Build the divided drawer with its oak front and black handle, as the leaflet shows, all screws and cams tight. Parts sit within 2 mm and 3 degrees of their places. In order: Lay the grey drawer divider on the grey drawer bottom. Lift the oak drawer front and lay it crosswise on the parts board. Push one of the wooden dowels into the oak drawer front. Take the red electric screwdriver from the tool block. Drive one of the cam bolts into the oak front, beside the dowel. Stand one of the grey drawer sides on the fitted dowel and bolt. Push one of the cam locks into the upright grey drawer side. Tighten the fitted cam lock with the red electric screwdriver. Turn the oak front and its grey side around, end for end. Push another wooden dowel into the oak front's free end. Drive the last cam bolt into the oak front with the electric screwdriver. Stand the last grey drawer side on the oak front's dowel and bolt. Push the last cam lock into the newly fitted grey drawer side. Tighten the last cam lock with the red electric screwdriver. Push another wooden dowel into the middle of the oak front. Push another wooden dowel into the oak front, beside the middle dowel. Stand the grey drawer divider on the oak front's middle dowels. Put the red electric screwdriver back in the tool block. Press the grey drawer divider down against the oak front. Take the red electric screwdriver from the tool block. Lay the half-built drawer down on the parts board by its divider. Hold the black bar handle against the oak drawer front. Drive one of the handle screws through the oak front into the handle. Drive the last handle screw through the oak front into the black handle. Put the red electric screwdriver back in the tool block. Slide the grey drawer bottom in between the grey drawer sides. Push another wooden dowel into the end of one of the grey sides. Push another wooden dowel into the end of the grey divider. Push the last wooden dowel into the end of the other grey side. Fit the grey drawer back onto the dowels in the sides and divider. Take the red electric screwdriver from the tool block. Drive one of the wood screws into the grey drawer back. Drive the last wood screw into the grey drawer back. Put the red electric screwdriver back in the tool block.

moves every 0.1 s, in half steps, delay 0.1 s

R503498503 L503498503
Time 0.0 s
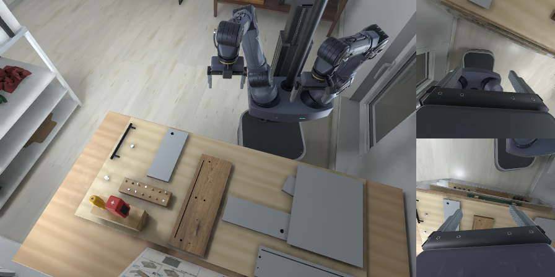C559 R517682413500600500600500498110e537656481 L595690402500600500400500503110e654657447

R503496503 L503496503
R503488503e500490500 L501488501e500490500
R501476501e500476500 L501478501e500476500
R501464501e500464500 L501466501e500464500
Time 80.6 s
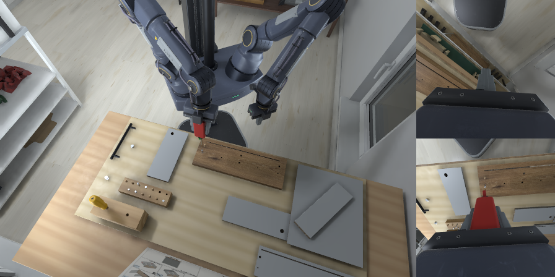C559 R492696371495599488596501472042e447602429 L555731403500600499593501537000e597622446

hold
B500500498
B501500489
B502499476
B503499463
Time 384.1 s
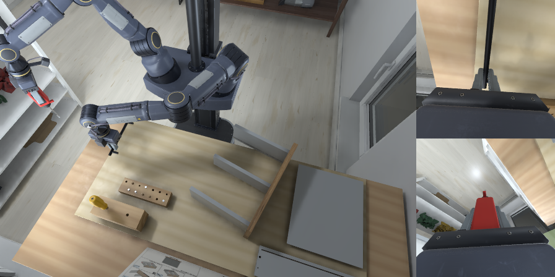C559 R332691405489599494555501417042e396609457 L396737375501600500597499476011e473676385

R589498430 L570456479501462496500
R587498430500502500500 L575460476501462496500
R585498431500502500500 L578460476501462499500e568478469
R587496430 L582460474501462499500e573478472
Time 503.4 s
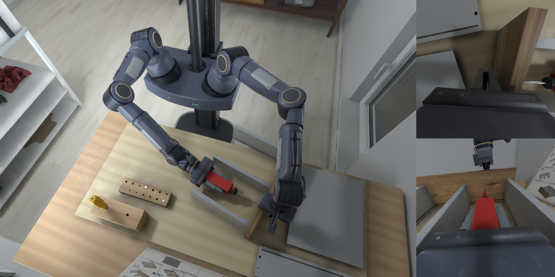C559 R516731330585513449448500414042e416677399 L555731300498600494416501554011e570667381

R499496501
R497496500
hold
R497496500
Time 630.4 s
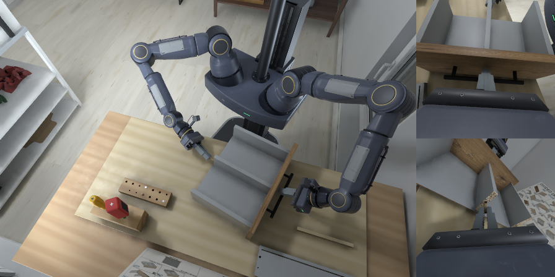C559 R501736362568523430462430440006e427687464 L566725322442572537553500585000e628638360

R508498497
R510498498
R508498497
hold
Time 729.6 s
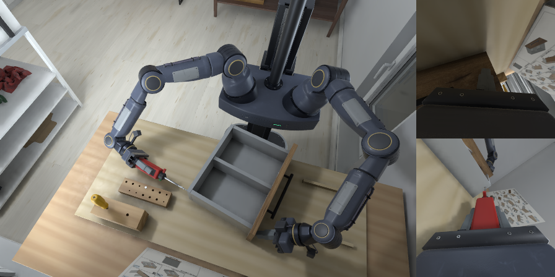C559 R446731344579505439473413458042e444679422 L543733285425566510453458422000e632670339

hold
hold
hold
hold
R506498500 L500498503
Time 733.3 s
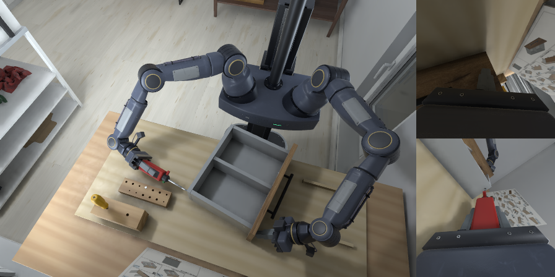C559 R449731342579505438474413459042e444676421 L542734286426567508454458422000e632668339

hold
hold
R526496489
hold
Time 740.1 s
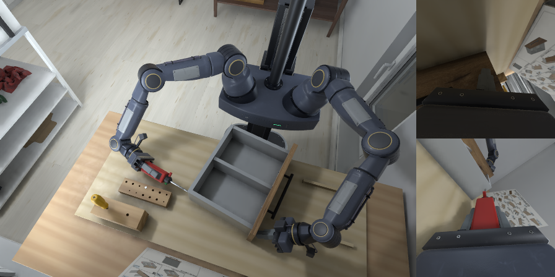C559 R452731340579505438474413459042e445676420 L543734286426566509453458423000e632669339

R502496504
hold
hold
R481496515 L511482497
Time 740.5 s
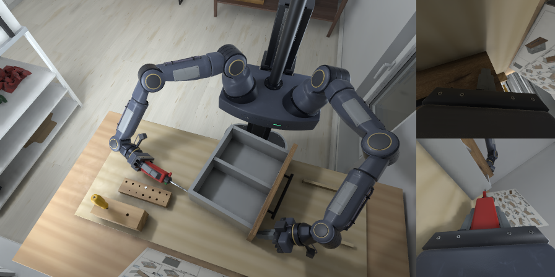C559 R451731340579505439473413458042e445676420 L543734286425566510453458423000e632670339

R465496525500498500500 L521468492
R461490519506498508500 L525460490
R473484503511498518500 L522464490
R484472491516496527500 L514478496
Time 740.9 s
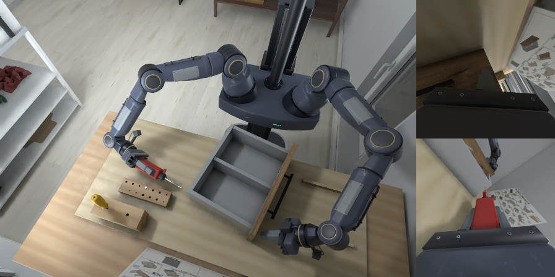C559 R445730343579510440477414455042e444677421 L546728284425566510453458423000e633667340

R489468485520496531500 L507490498
R490460481520498534500
R490460481520498534500
R492456482519498533500
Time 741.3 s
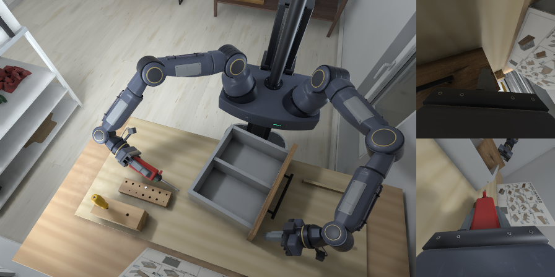C559 R442724340575535445497418443042e447665418 L547726283425566510453458423000e634666340

R492454482519498533500
R493456483519498533500
R492456485520498534500
R495458488519500533500
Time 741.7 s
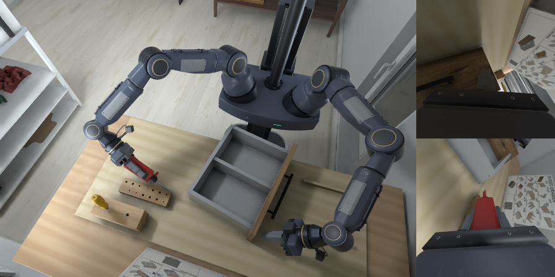C559 R440715336565560453516429431042e454651414 L547726283425566510453458423000e634666340

R495460488519500533500
R497462489518500534500
R497464489518500534500
R497466492518502534500
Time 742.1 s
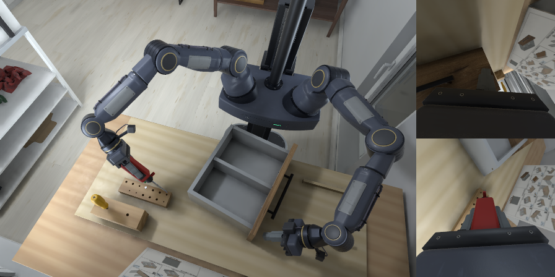C559 R438708333548580463531445422042e462641410 L547726283425566510453458423000e634666340

R497466492518502534500
R498468496518500534500
R498468496518500534500
R498470496515502535500
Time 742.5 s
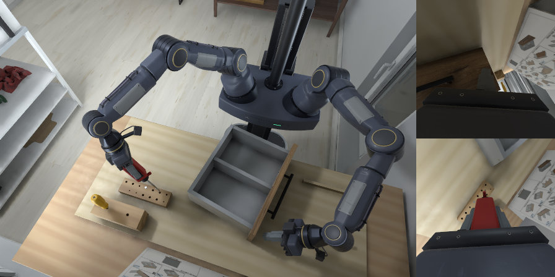C559 R437702332527593475542466416042e471634406 L547726283425566510453458423000e634666340

R497470497515502535500
R497468500516502536500
R499468499518502534500
R500478500514500529500
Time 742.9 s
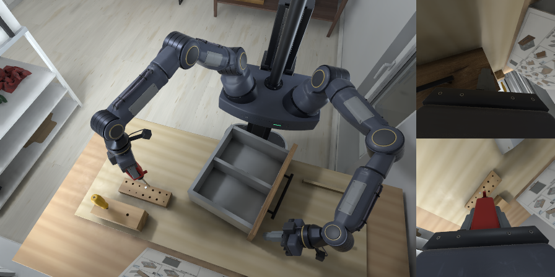C559 R436696331502599487546487412042e480629402 L547726283425566510453458423000e634666340

R499494501511500523500
R499516501506500514500
R500530503
R500524503
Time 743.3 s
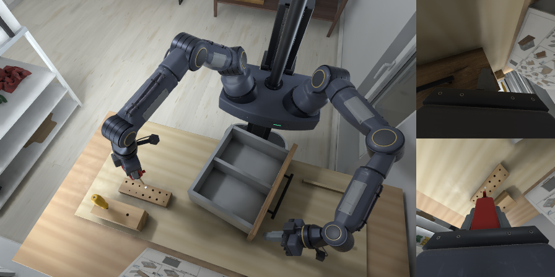C559 R436697330488599494547500412042e486627399 L547726283425566510453458423000e634666340

hold
hold
R503496503
hold
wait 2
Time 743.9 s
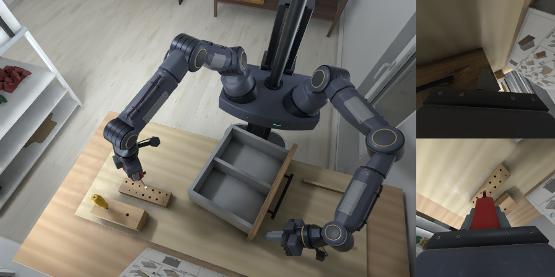C559 R436700331489599494547500412042e486628399 L547726283425566510453458423000e634666340

hold
L500498503
hold
hold
L500498503
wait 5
R501506501
R500514500
R500518500
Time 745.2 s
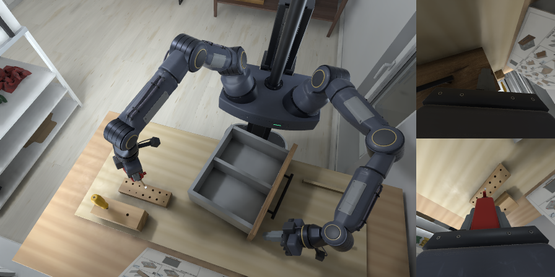C559 R436701330489599494547500412042e486628399 L547726283425566510453458423000e634666340

R500514500
R501512501499500501500
R500508503
R502506504
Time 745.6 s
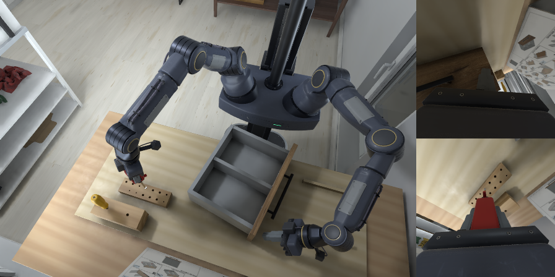C559 R435704330488599494547500412042e485629398 L547726283425566510453458423000e634666340

R500508503
hold
hold
R500496503
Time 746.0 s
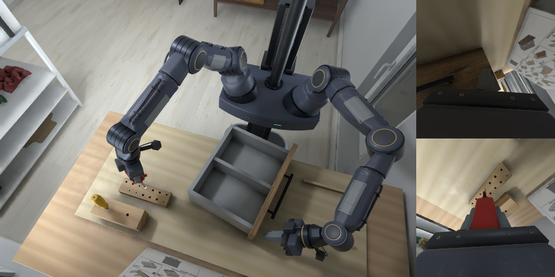C559 R435705330488599494547500412042e485629398 L547726283425566510453458423000e634666340

R500484503
R500470503
R501458501
R503454503
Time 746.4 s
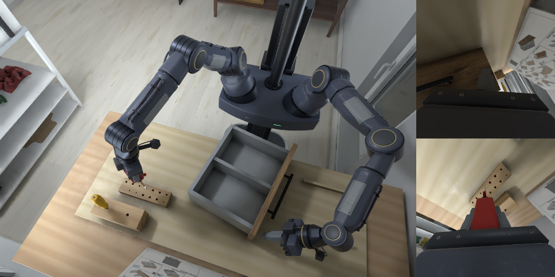C559 R435701330488599494547500412042e485629398 L547726283425566510453458423000e634666340

R503456503
R501468501
hold
hold
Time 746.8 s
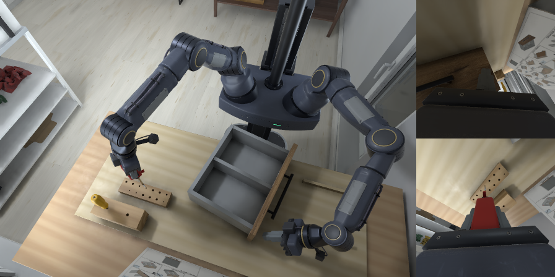C559 R435694330488599494547500412042e486627399 L547726283425566510453458423000e634666340

hold
hold
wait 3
R502480507501502499500 L521482527505500494500
R505468512504506496500 L544464553509500490500
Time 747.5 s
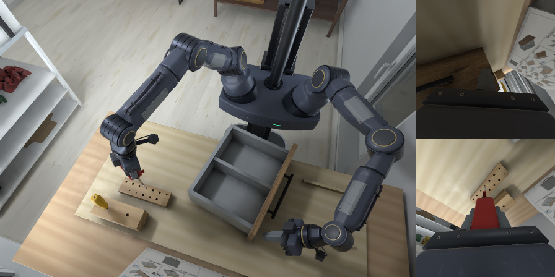C559 R435694330488599494547500412042e486627399 L547726283425566510453458422000e634666340

R511480526509514490500 L560456574512498487500
R518506540515522484500 L560462586515498486500e553430542
R520522550517526481500 L558472594516500488500e551438545
R522524554519528479500 L554480599516502488500e547444547
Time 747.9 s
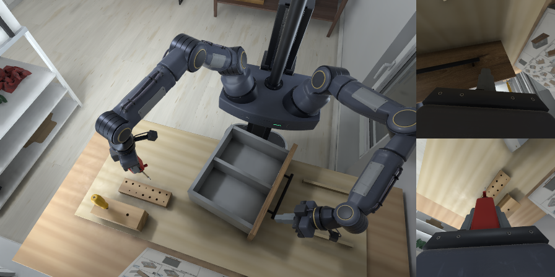C559 R438693336497600502536503407042e485628399 L559718298432572515450470419000e644652347

R523522555520528478500 L556488603515500489500
R525522557517528478500e491506498 L555494600514500491500
R523522558519528479500 L558500600515500492500
R525520557519526479500 L555502600515502495500
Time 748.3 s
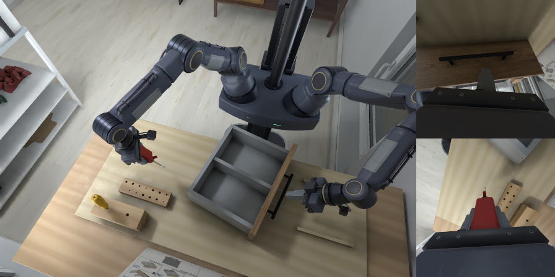C559 R443698347515598514518511402042e483629399 L571716318437575522449482416000e654640357

R526520555519526479500 L554508599514500496500
R527520556519526479500 L552512598514500496500e534476549
R528520559519526479500 L551520599514500496500e532482545
R528520559520528478500 L547528601514500496500e529488539
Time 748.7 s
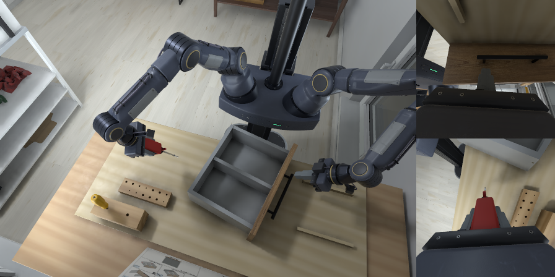C559 R449703358533592522502523403042e481629401 L583718338440574529448492415000e662632368

R527518556519528479500 L535538590513500498500
R527518556519526479500 L523542577511500499500
R527518556521526479500 L507540549
R526518555521526479500 L494536524503500500500
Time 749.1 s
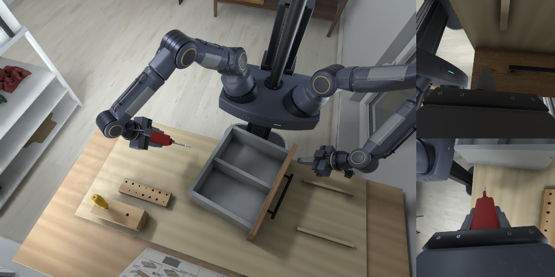C559 R455708370552582525487536408042e478629404 L590726355441572535449500414000e667631375

R527518554519526479500 L488532511
R527516554519526479500 L489528509
R526516555520526480500 L493518507
R527518554521528479500
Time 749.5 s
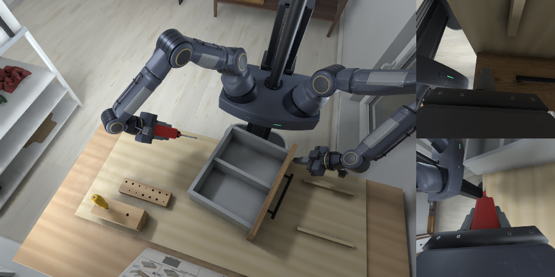C559 R460712380568569524477552417042e475630406 L587733358441572535449500414000e667635371

R526518552520528478500
R524516551520526478500
R524516551521526479500
R524516548520526480500
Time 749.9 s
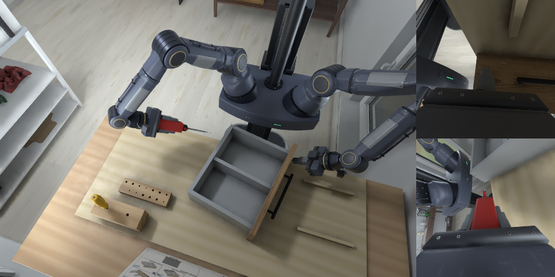C559 R466716391582554519472567431042e470633408 L587733358441572535449500414000e667636370

R523516550520526480500
R521516548520526478500
R520516547520526478500
R520518544520524478500
